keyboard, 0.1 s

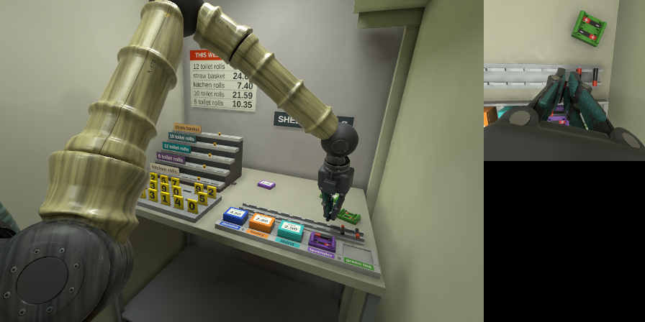R 286 329 588, 16 97 20, 78 0 -63, 9. Camera 1249, 1 30 95, 100 -4 0

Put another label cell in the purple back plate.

> a2 r1 s5 e4 x9
